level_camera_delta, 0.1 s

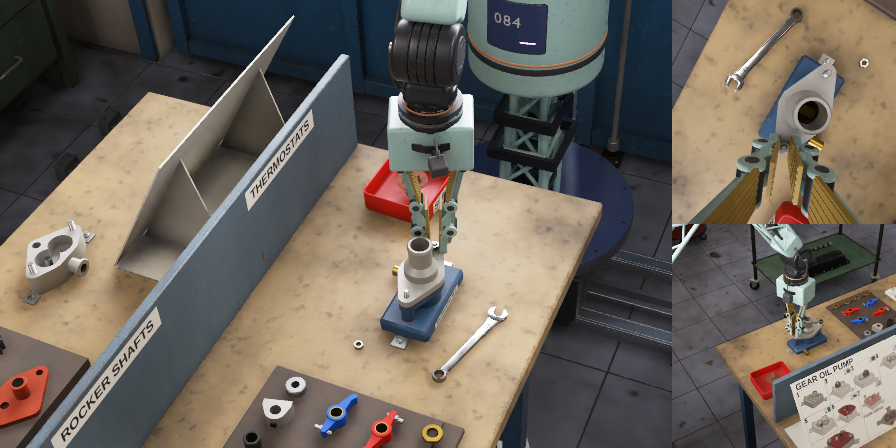R 47 1198 1232, 0 100 0, -100 0 7, 12. Camera 1296, -6 68 73, 100 9 0

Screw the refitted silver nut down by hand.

R500500500500500500510
